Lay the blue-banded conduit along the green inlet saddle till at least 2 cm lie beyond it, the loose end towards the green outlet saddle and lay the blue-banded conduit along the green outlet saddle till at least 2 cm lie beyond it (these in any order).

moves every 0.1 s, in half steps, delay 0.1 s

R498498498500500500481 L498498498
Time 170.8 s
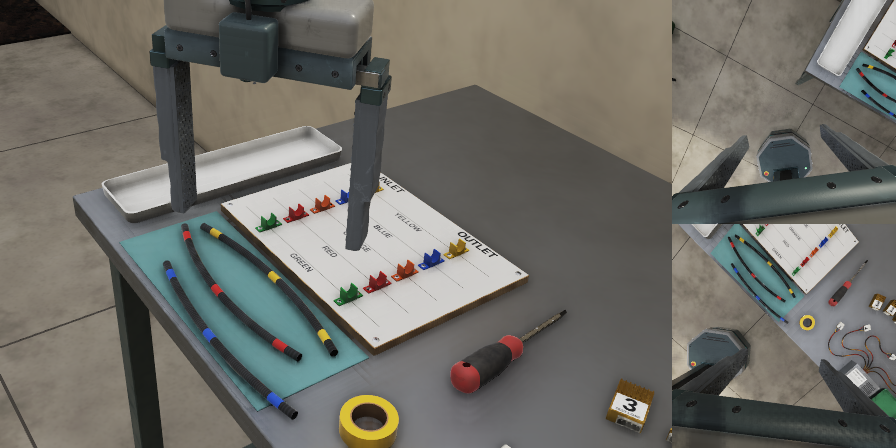C533 R495583371500600500595500470128e423534411 L383587458500600500595500470128e298530449

R493506507500494500500e489498504
R486522521500486500477e473490509
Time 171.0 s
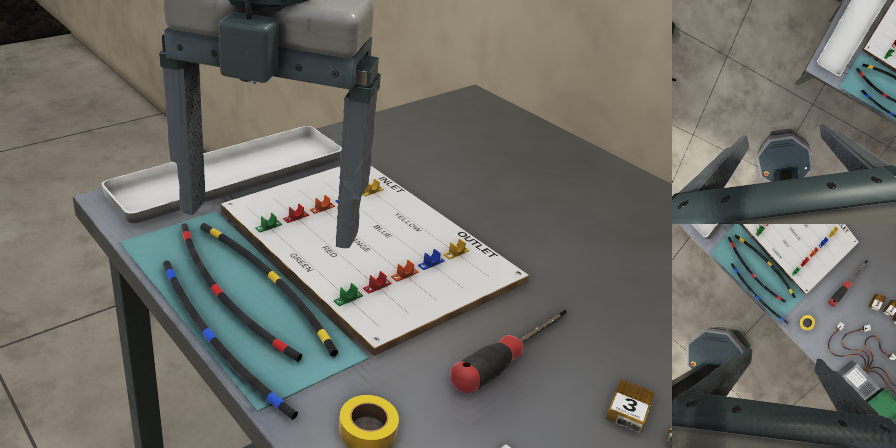C533 R495583371500600500595500470109e423534411 L383587458500600500595500470128e298530449

R477540541500476500500e455498519
R468556557500466500482e446516526
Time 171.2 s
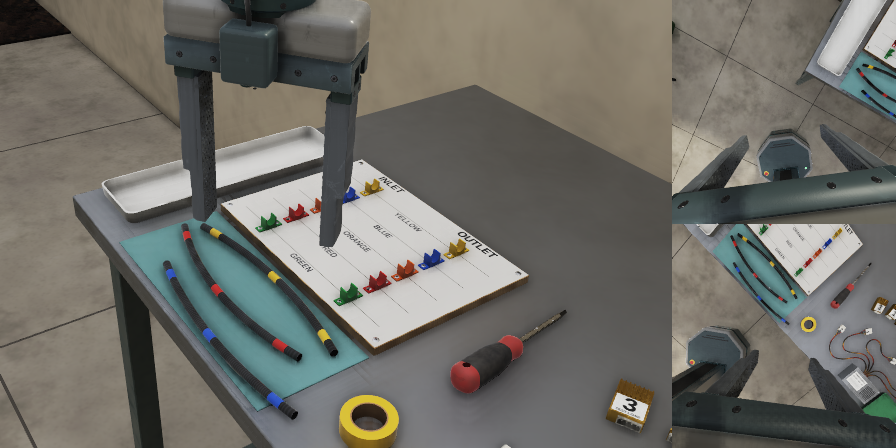C533 R494586373500600500597500474090e421534411 L383587458500600500595500470128e299531449

R462570570500460498500e439536532
R460580579500454498481
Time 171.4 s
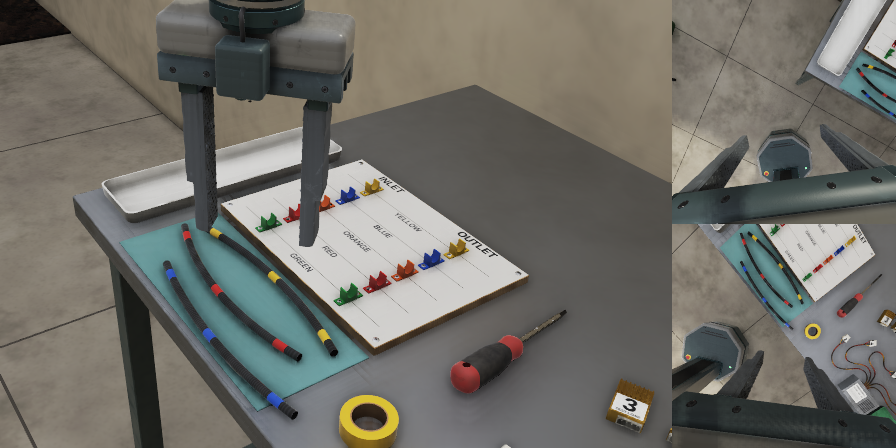C533 R492590378500600500599500484072e417534413 L383587458500600500595500470128e299530449

R458586581500452500500
R456588581500450500481
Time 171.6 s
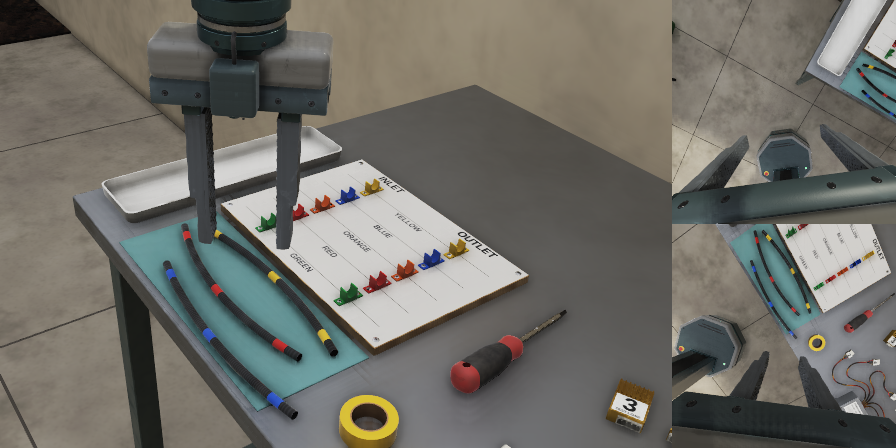C533 R489597385500600500600500496053e412537415 L383587458500600500595500470128e299530449

R458590581502450500500
R458592579502450500494
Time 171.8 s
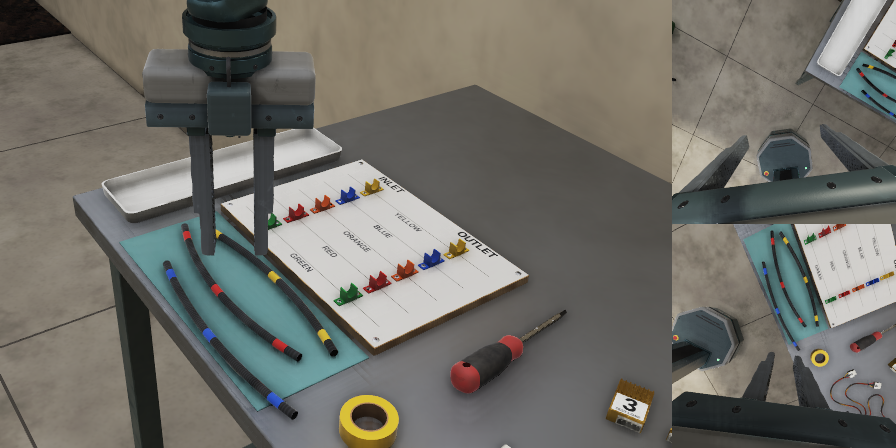C533 R486604391500600499599500511034e407541418 L383587458500600500595500470128e299530449

R459592577502450500500
R463594572500452500500
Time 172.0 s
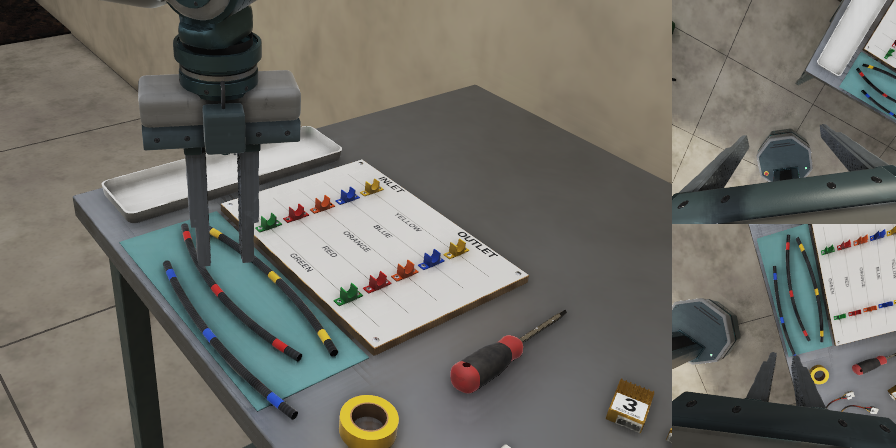C533 R483612398500600500597500524028e402546420 L383587458500600500595500470128e299530449

R467588563500456500500
R473584550500460500500
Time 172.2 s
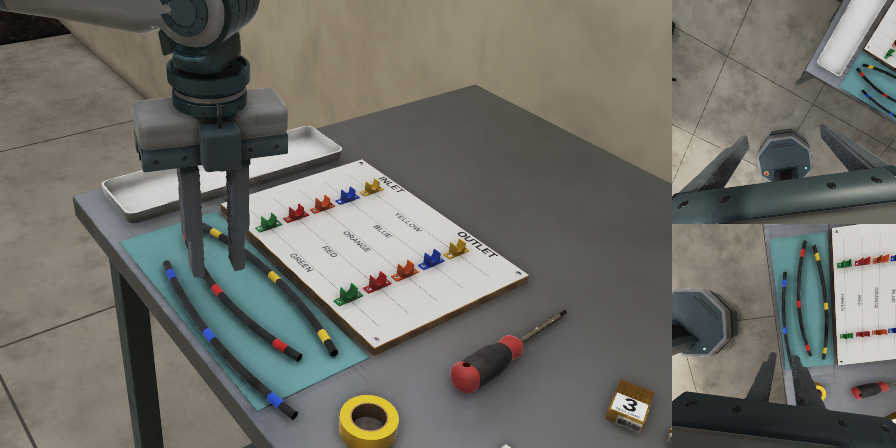C533 R480620404500600500593500538028e398551421 L383587458500600500595500470128e299530449

R478572537502466500500
R484562525502472500500
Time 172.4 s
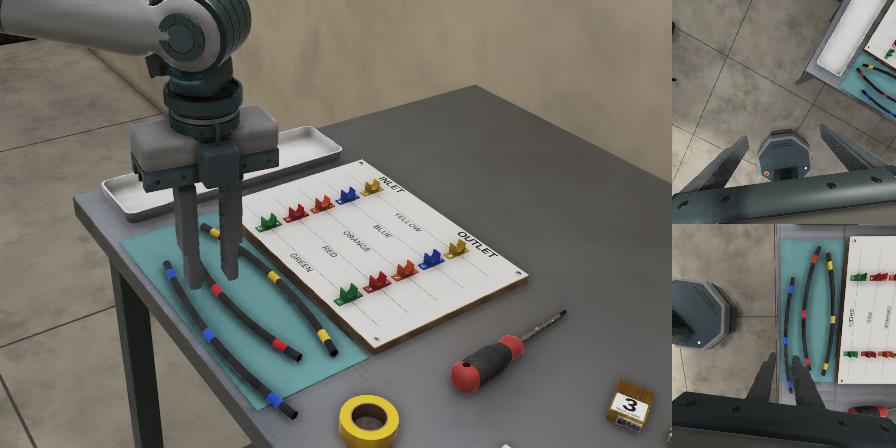C533 R478627408500600499588501548028e395556422 L383587458500600500595500470128e299530449

R489544516502480500500
hold
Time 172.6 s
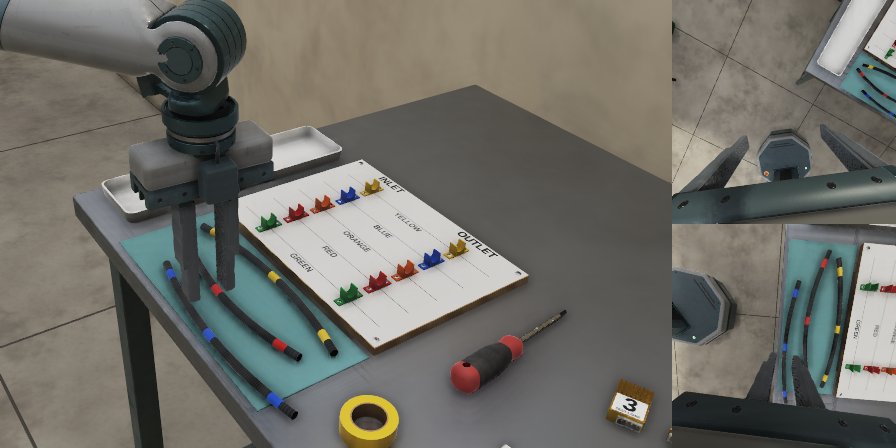C533 R477632410500600500584500554028e393559422 L383587458500600500595500470128e299530449

R496508503
R498500498
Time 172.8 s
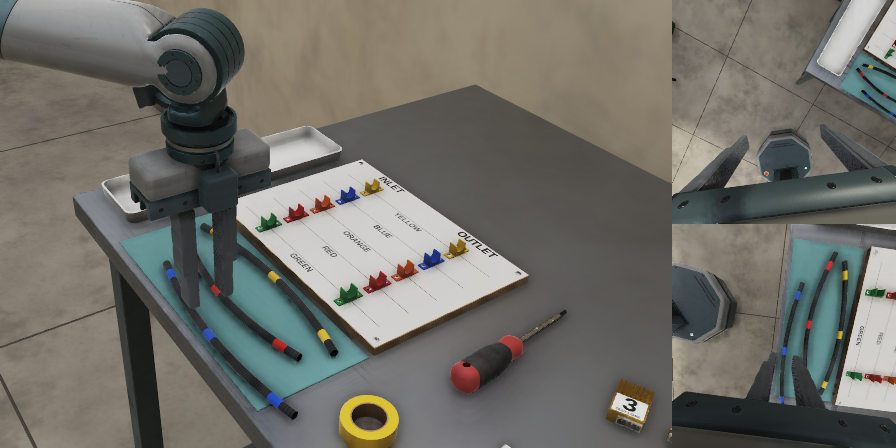C533 R476634411500600500582500557028e392561422 L383587458500600500595500470128e299530449

hold
hold
hold
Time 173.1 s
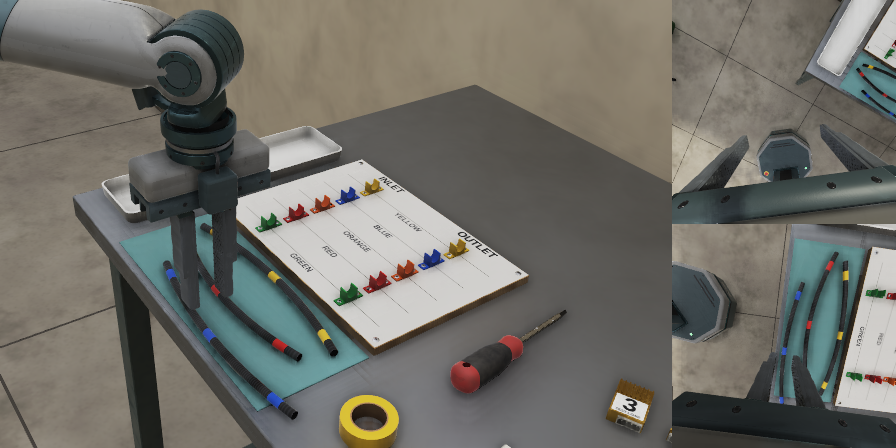C533 R476635411500600500582500557028e392561422 L383587458500600500595500470128e299530449

hold
R496496499
R495494497
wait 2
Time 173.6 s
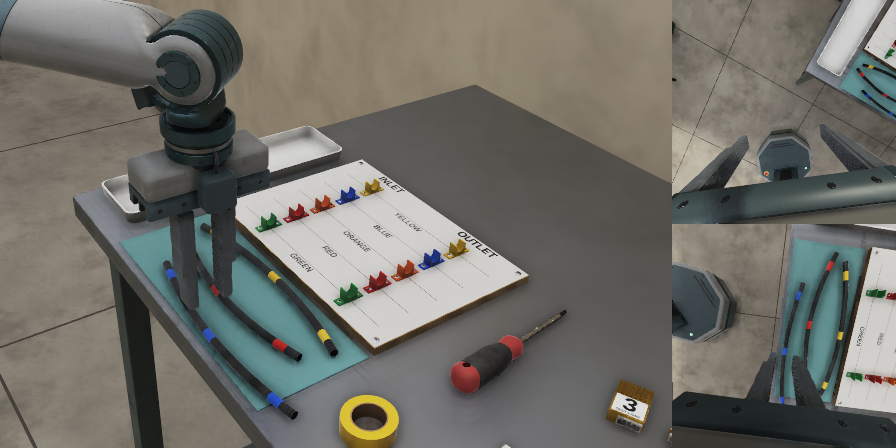C533 R476634411500600500582500557028e392561422 L383587458500600500595500470128e299530449

hold
R498500498
R500520498
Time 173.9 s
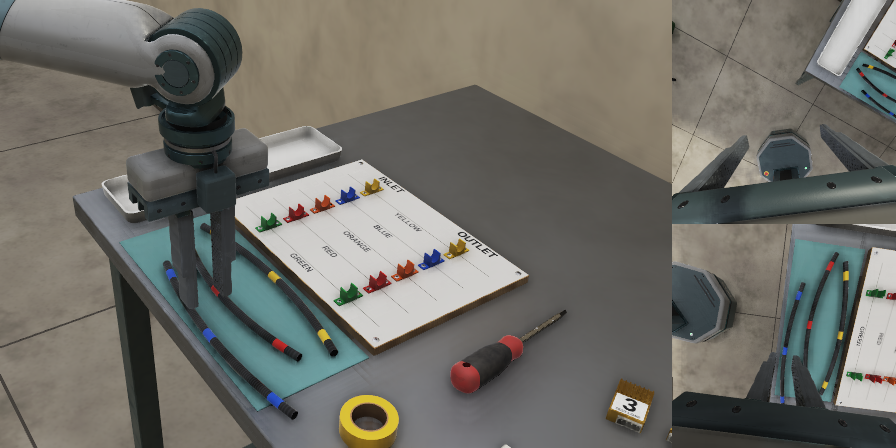C533 R476634411500600500582500557028e392561423 L383587458500600500595500470128e299530449

R502544498
R501566496
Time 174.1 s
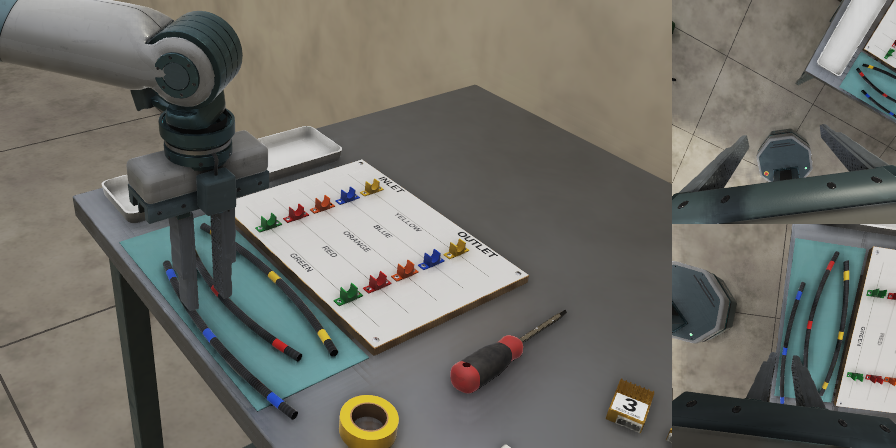C533 R476636411500600500582500557028e392561423 L383587458500600500595500470128e299530449

R502572498
R499564496500500498500
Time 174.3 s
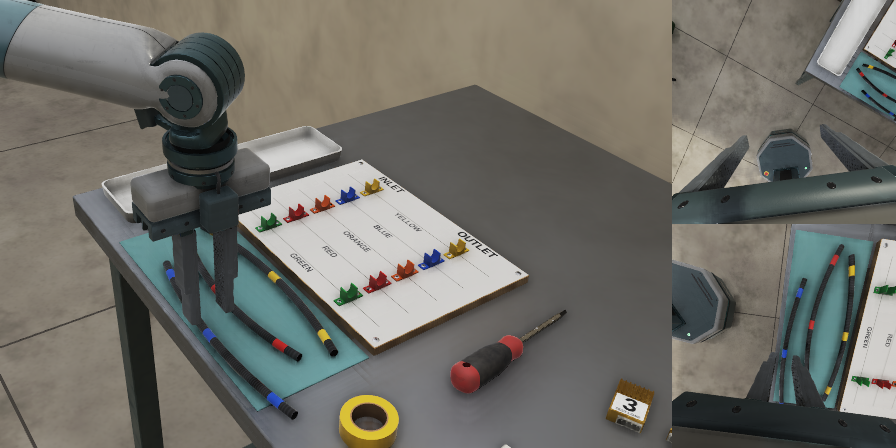C533 R476641411500600500582500557028e393564422 L383587458500600500595500470128e299530449

R500548498
R498528498
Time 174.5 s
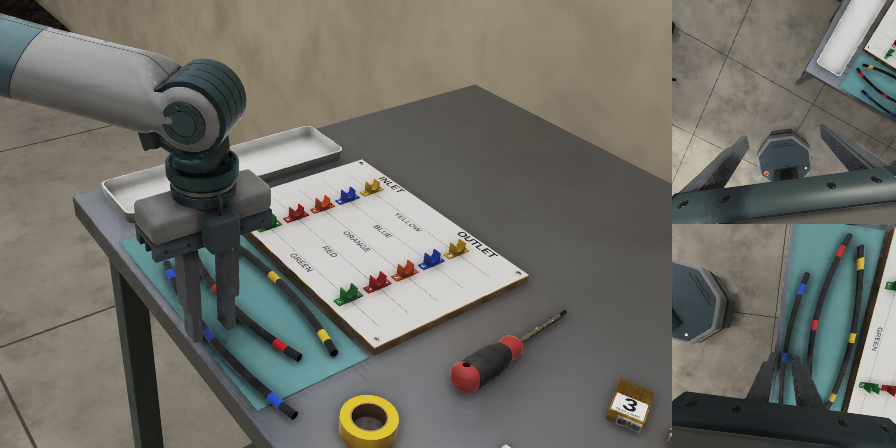C533 R477647411500600500582500557028e393568422 L383587458500600500595500470128e299530449

hold
hold
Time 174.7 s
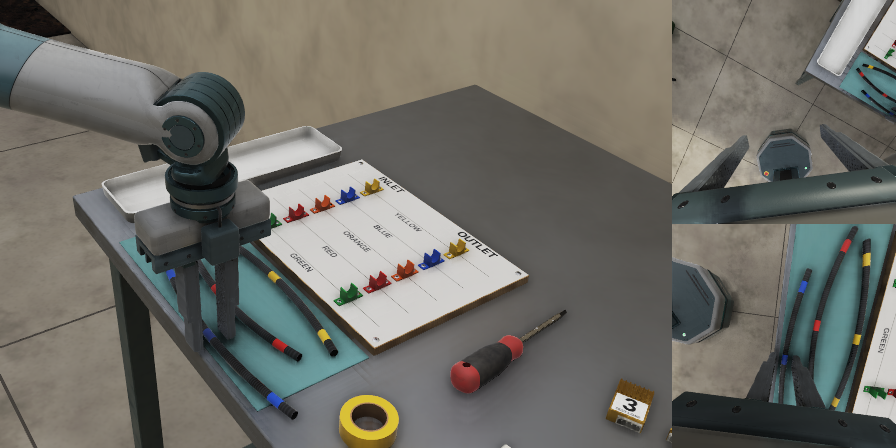C533 R477649411500600500582500557028e393570422 L383587458500600500595500470128e299530449

hold
hold
R498498498500500500479
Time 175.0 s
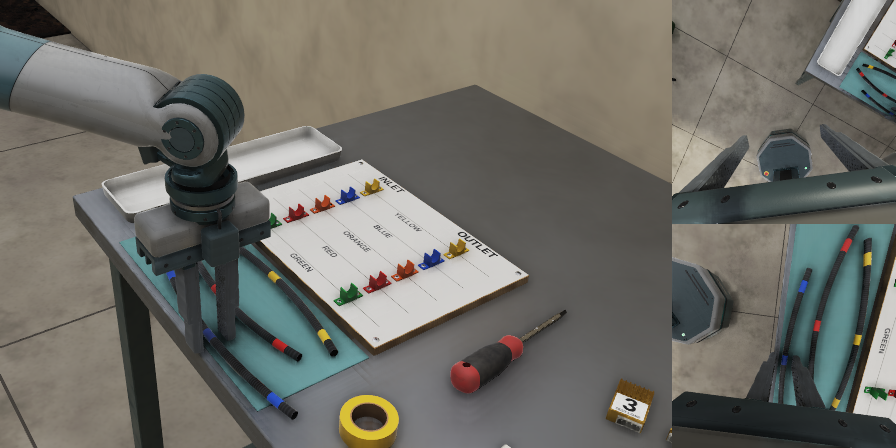C533 R477650411501600500582500557028e393571422 L383587458500600500595500470128e299530449

hold
hold
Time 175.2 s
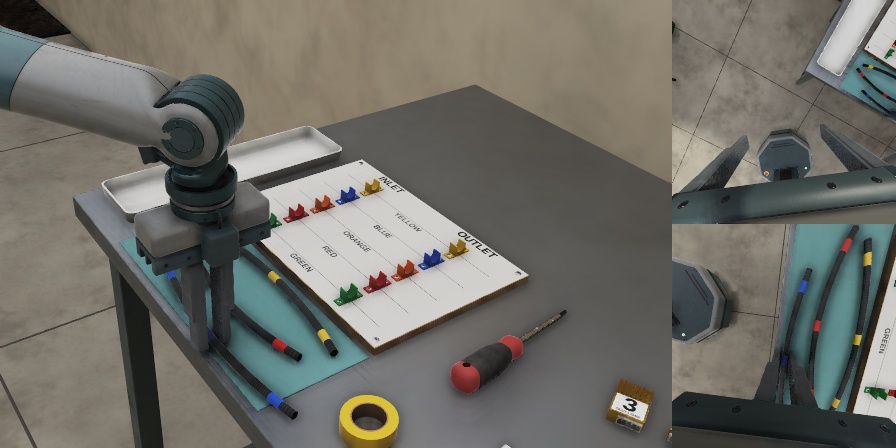C533 R477650411501600500582500557009e393571422 L383587458500600500595500470128e299530449

hold
R498486498
R498468498500500500497
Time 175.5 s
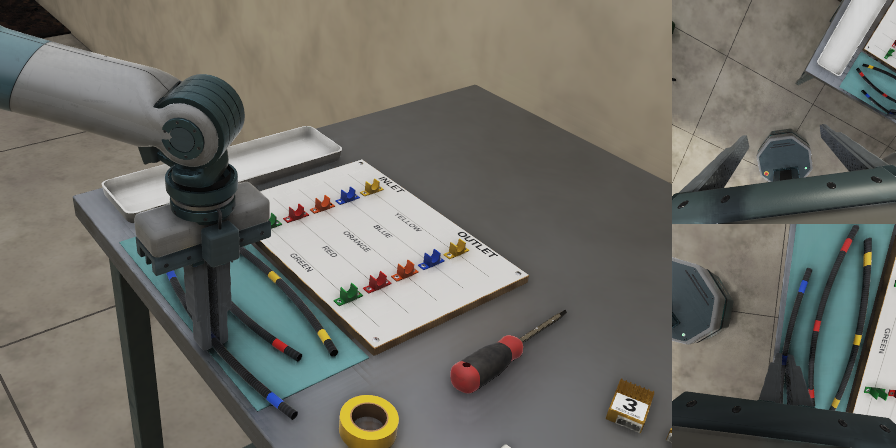C533 R477650411500600500582500557009e393571422 L383587458500600500595500470128e299530449

R500442502
R503416506
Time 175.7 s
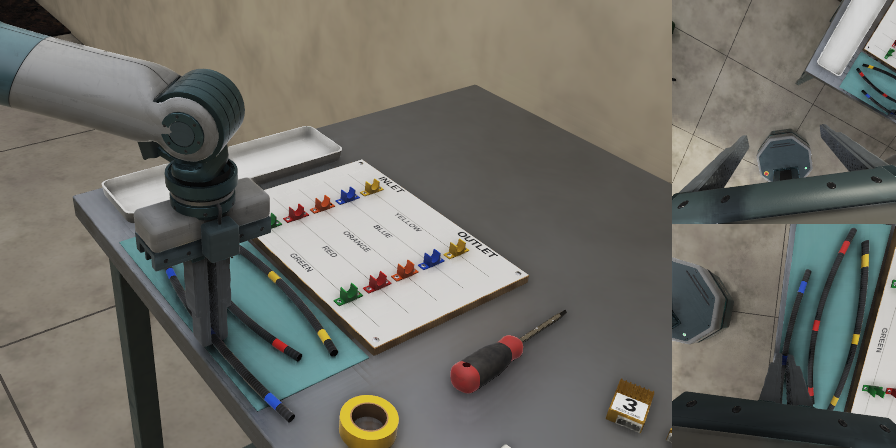C533 R477647411500600500582500557008e393570422 L383587458500600500595500470128e299530449

R517408525
R539420554
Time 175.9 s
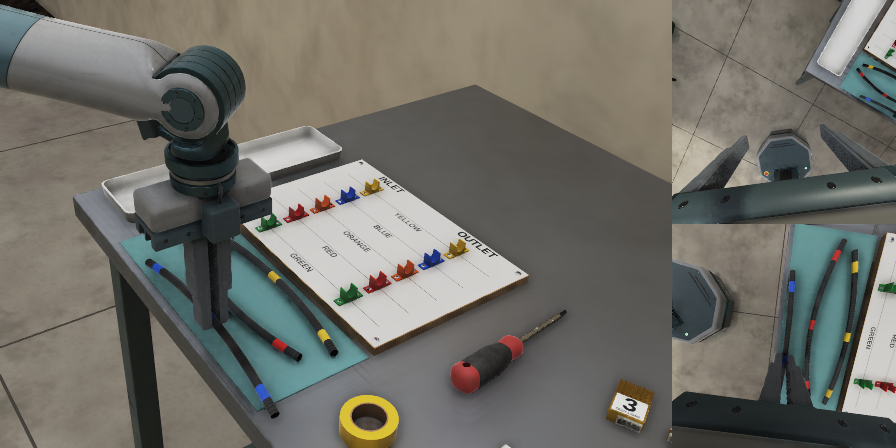C533 R477641411500600500582500557008e393567422 L383587458500600500595500470128e299530449

R559448585
R574476604
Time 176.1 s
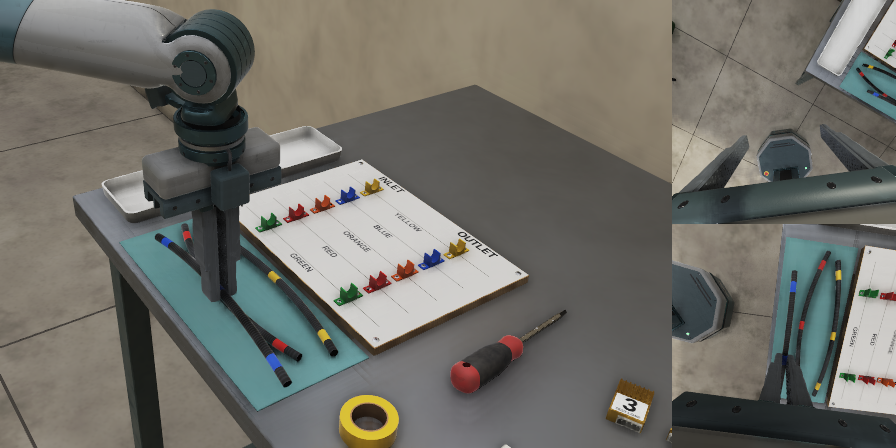C533 R480634416500600500582500557008e394562422 L383587458500600500595500470128e299530449

R577494610
R575500608
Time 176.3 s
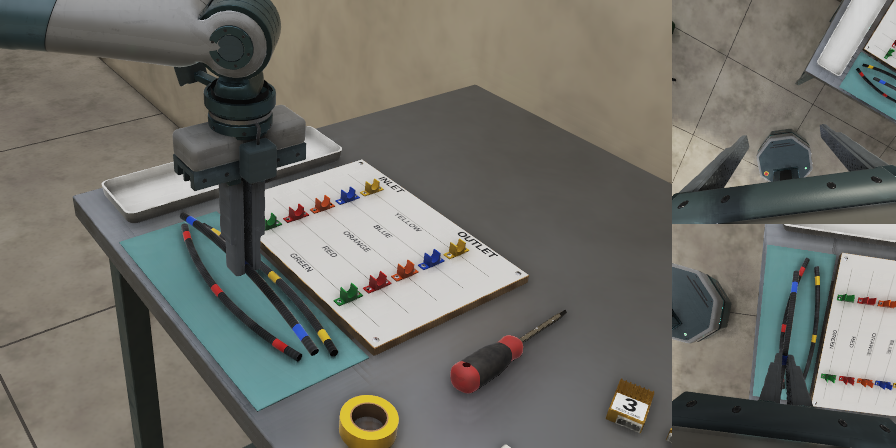C533 R487633425500600499582501557008e400561421 L383587458500600500595500470128e299530449

R567502597504500499500
R559502585504498499500
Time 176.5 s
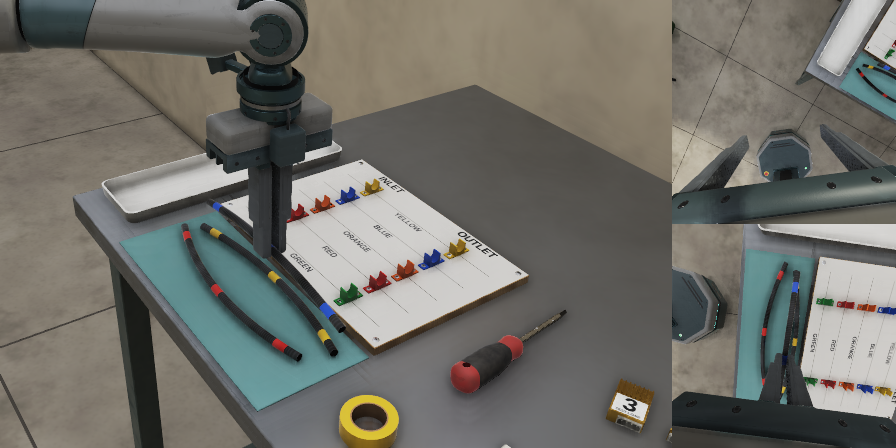C533 R493633433500600498582501557008e407561420 L383587458500600500595500470128e299530449

R547502568
R536500552
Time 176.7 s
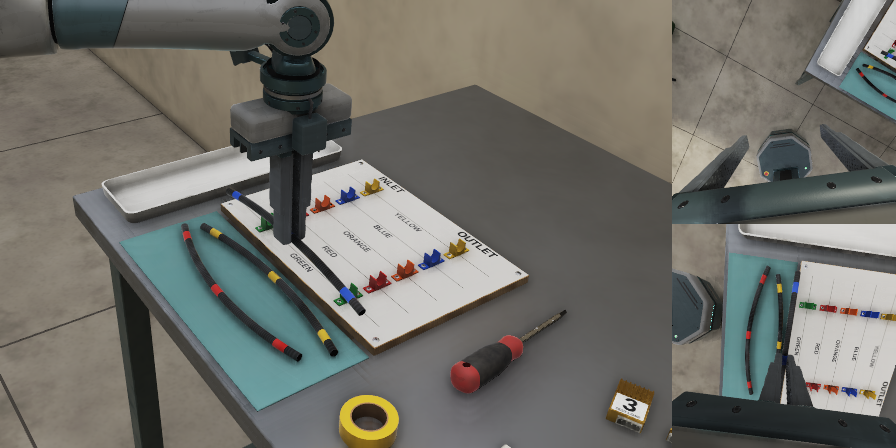C533 R498633440500600499582501557008e414562417 L383587458500600500595500470128e299530449

R523500536
hold
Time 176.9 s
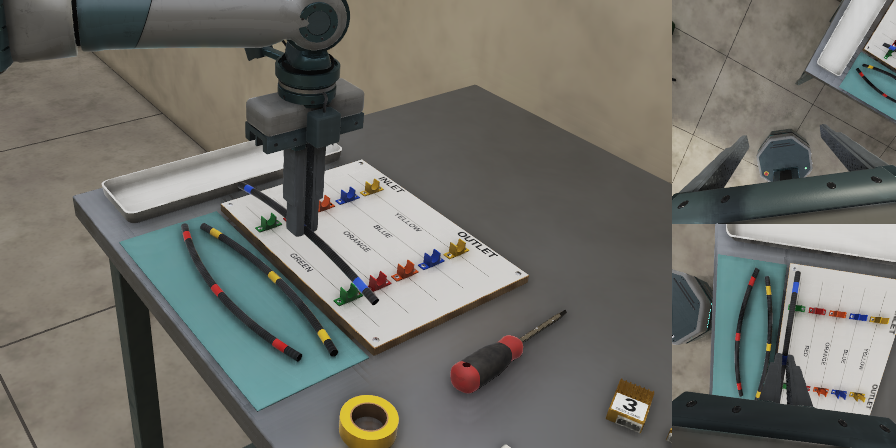C533 R501634445500600499582501558008e420562415 L383587458500600500595500470128e299530449

hold
hold
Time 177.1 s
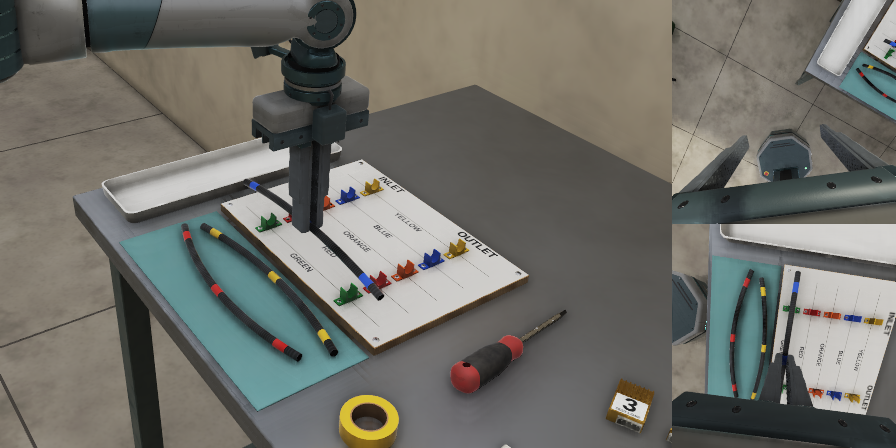C533 R502634446500600499582501558008e423562414 L383587458500600500595500470128e299530449

hold
hold
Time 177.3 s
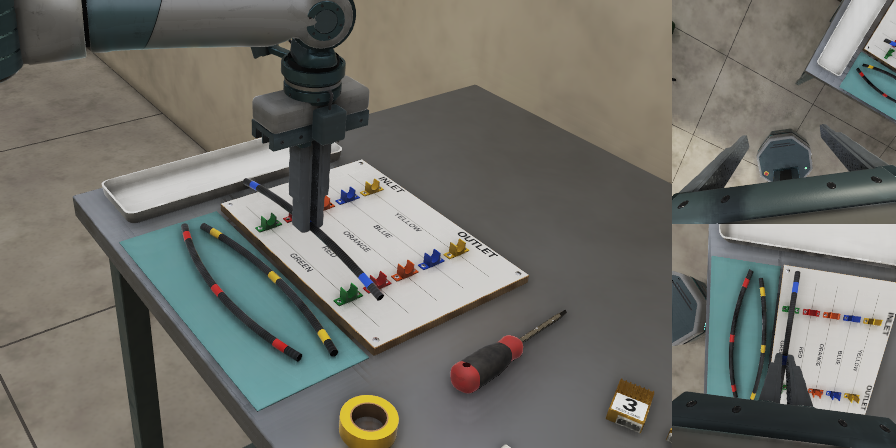C533 R502634446500600500582500558008e423562414 L383587458500600500595500470128e298530449

R500510500
R500522500
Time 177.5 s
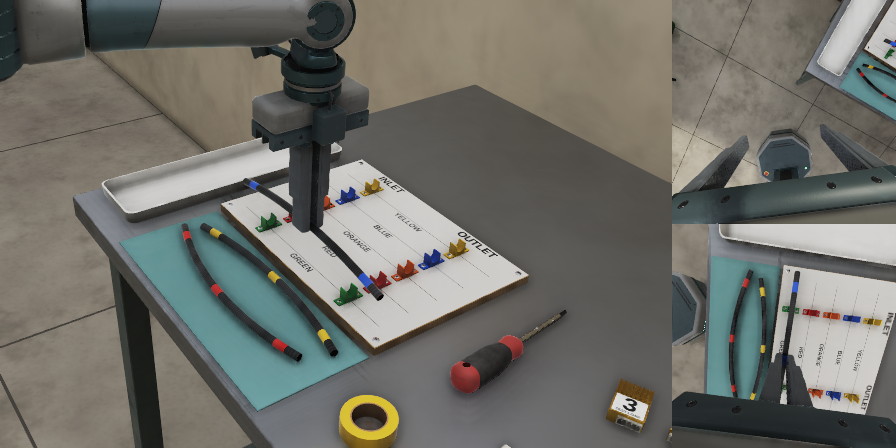C533 R502634446500600500582500558008e423562414 L383587458500600500595500470128e299530449

R500534500
R498538500
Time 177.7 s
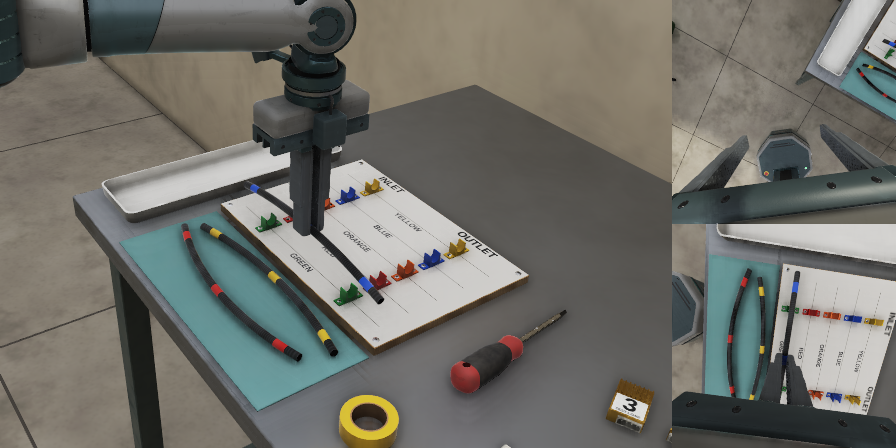C533 R503636447500600500582500558008e423563414 L383587458500600500595500470128e299530449

R498540498
R498540498
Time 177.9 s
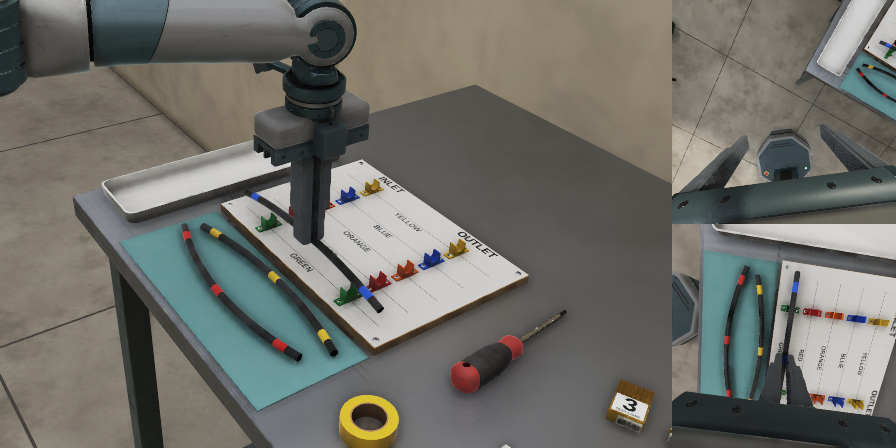C533 R503639447500600500582500558008e424565413 L383587458500600500595500470128e299530449

R497536496
R498530498
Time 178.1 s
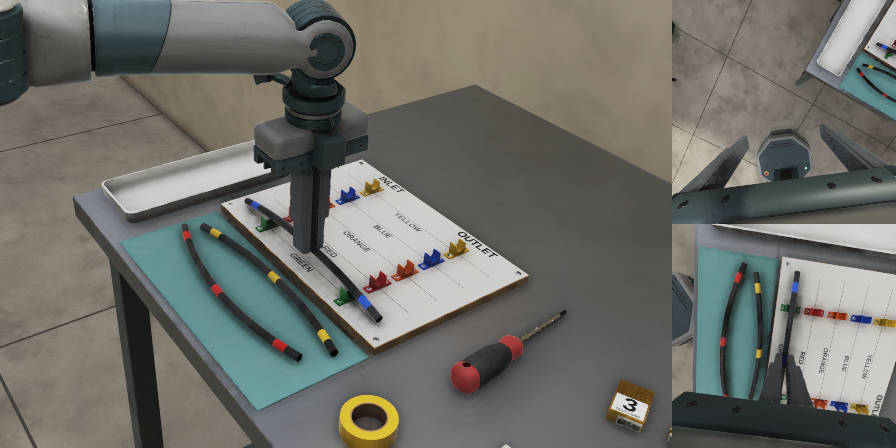C533 R503643447500600500582500558008e424567413 L383587458500600500595500470128e299530449

R498520498
hold
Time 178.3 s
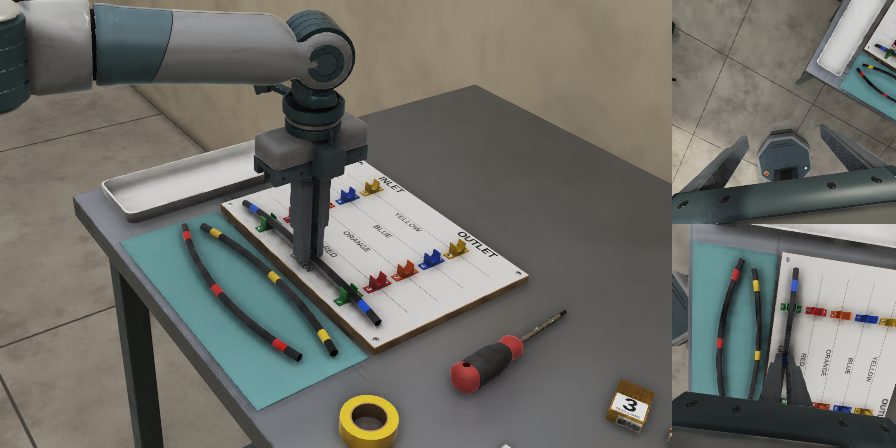C533 R503646447500600500582500558008e424569413 L383587458500600500595500470128e299530449

hold
hold
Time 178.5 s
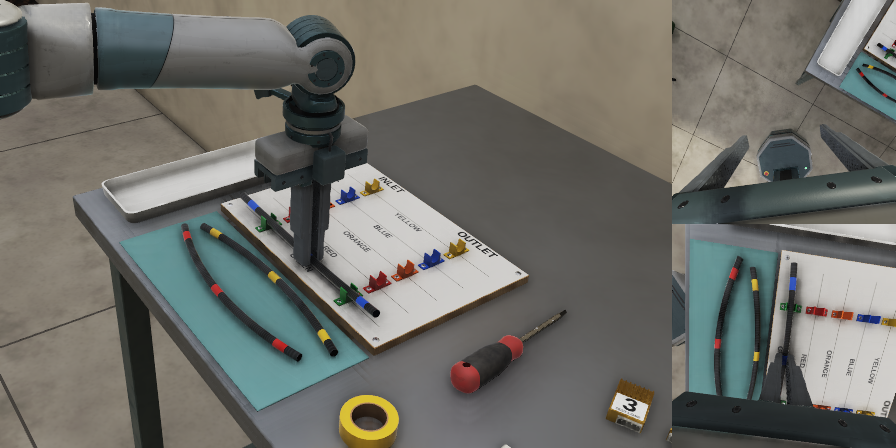C533 R503647447500600500582500558008e424569413 L383587458500600500595500470128e299530449

hold
R496496499500500500522
hold
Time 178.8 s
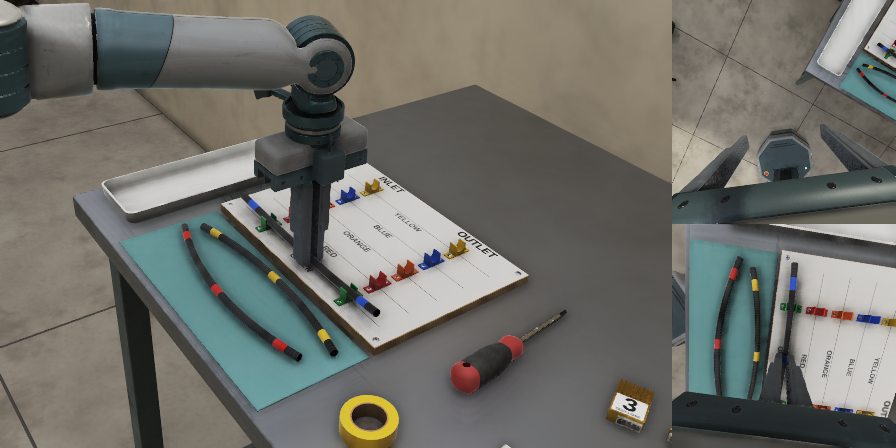C533 R503647447500600500582500558008e424569413 L383587458500600500595500470128e299530449

hold
hold
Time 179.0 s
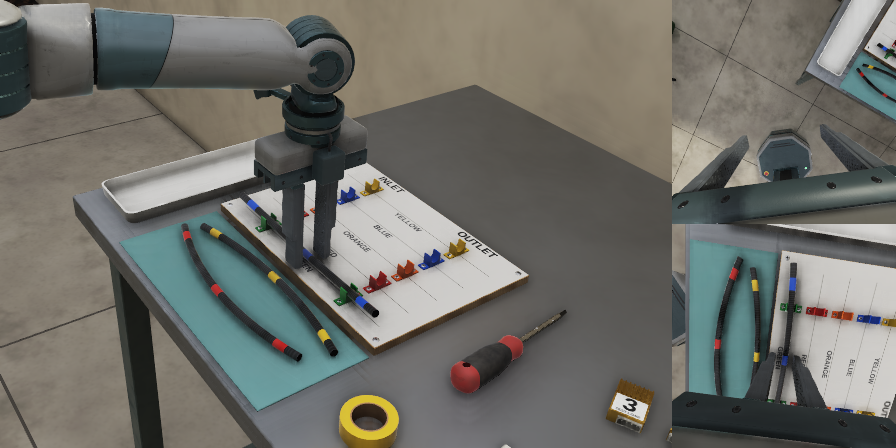C533 R503647447500600500582500558030e424569413 L383587458500600500595500470128e299530449

R497486496
R497470496
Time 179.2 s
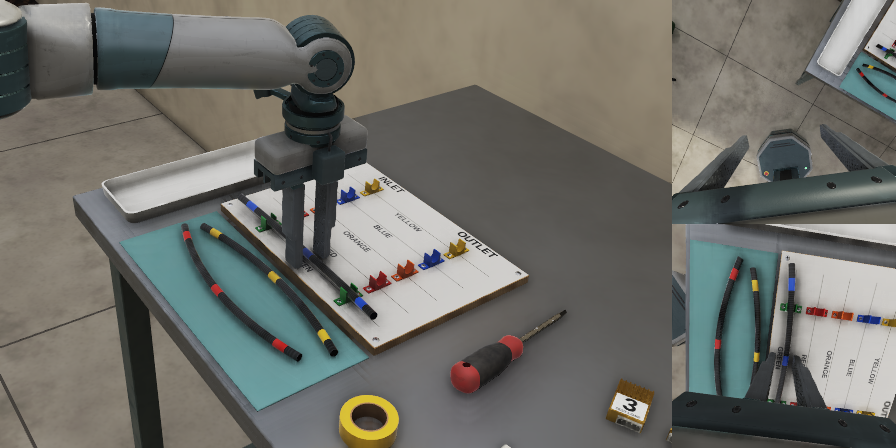C533 R503647447500600500582500558030e424569413 L383587458500600500595500470128e299530449

R498446498502500500510
R498424498
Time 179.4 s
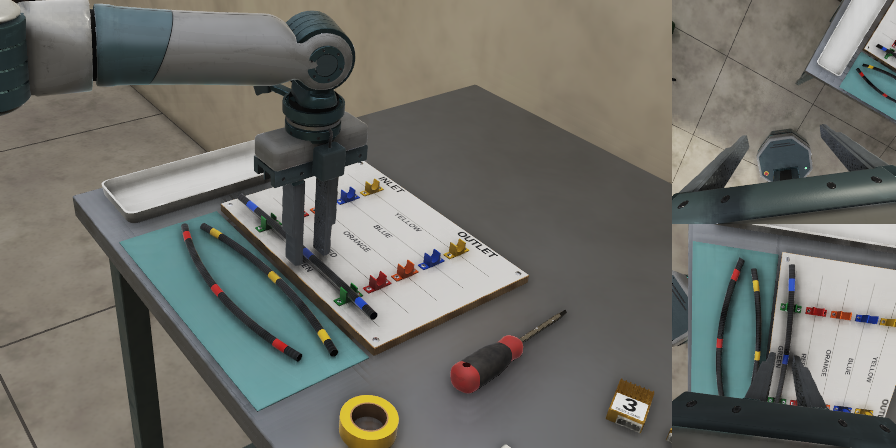C533 R503644447500600500582500558040e424569413 L383587458500600500595500470128e299530449

R497408496500502500517
R497396496
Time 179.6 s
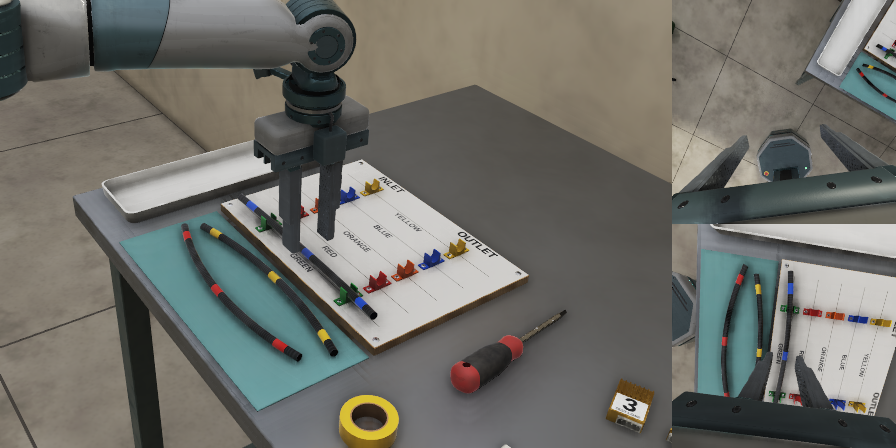C533 R503638447500600501582500558055e424566413 L383587458500600500595500470128e299530449

R497396496500500500529
R497400496
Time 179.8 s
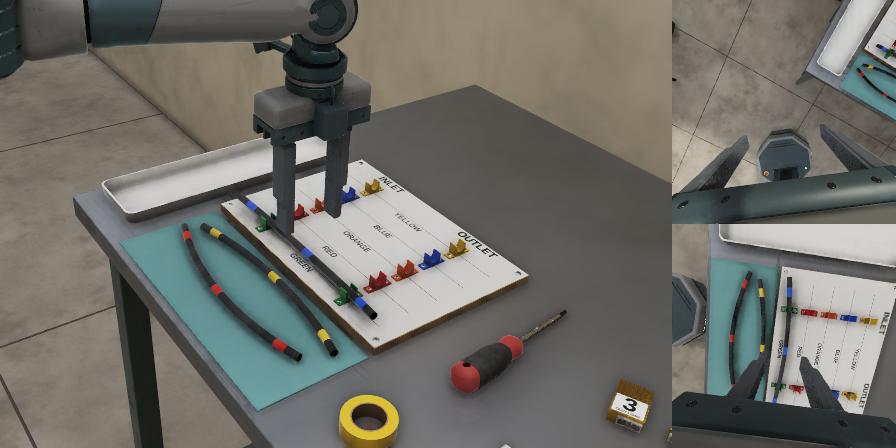C533 R503630447500600501582500557072e423561414 L383587458500600500595500470128e299530449

R497414496500500500540
R497426496500500500540
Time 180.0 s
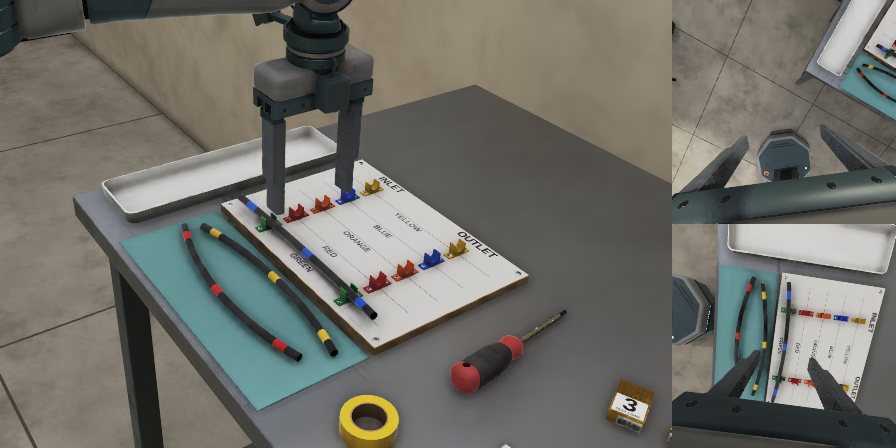C533 R503622447500600501582500558101e423557414 L383587458500600500595500470128e299530449

R498446498500500500511
R497466496
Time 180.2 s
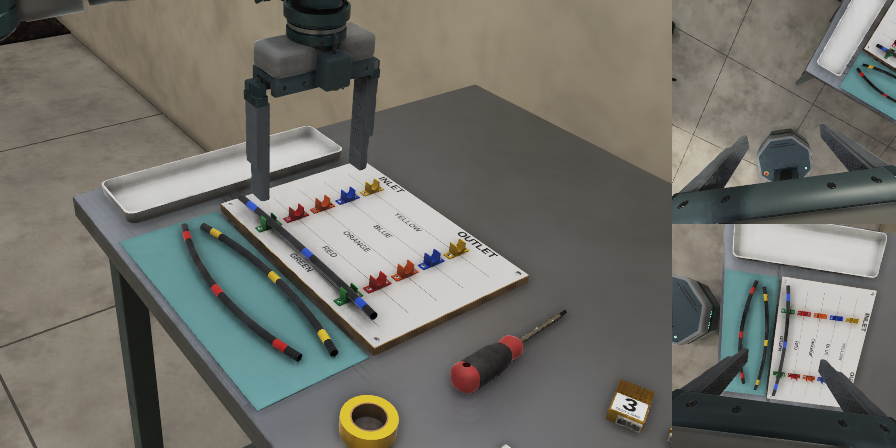C533 R503617447500600501582500557128e423553413 L383587458500600500595500470128e299530449

hold
hold
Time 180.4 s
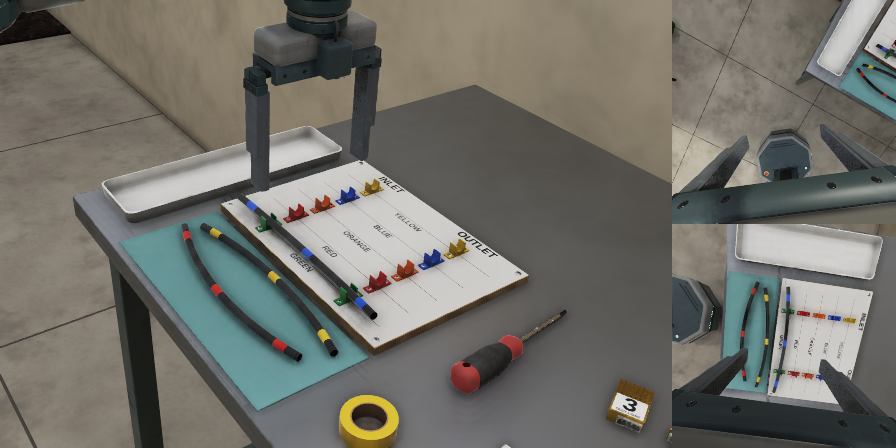C533 R503614447500600501582500558127e424551413 L383587458500600500595500470128e299530449

hold
hold
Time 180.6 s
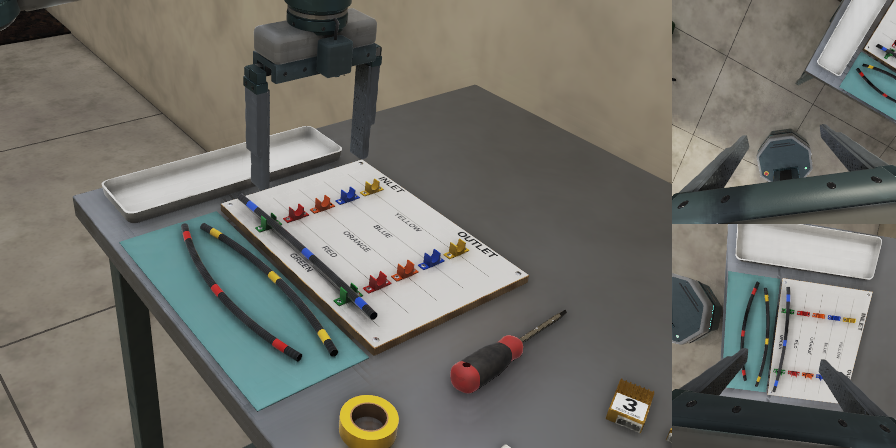C533 R503614446500600501582500558127e424551413 L383587458500600500595500470128e299530449

hold
hold
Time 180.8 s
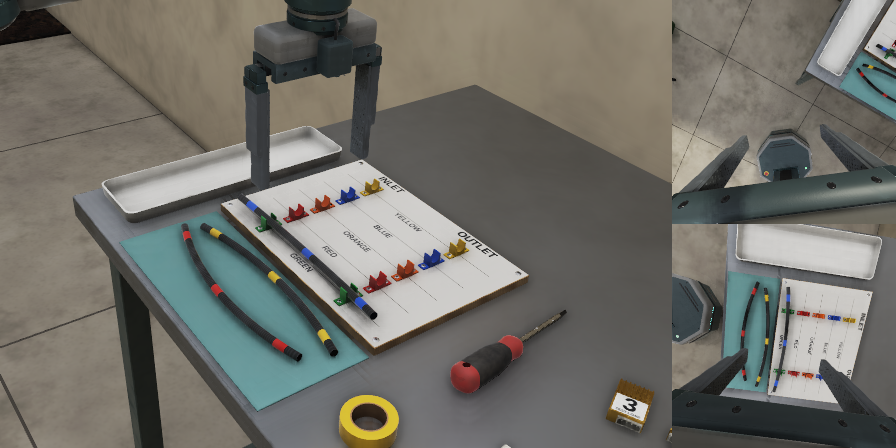C533 R503614446500600501582500558127e424551413 L383587458500600500595500470128e299530449

hold
hold
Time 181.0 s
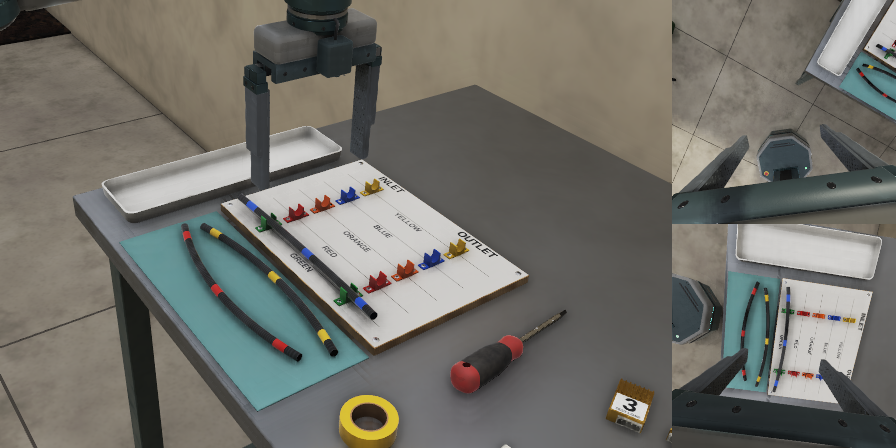C533 R503614446500600501582500558127e424551413 L383587458500600500595500470128e299530449

hold
hold
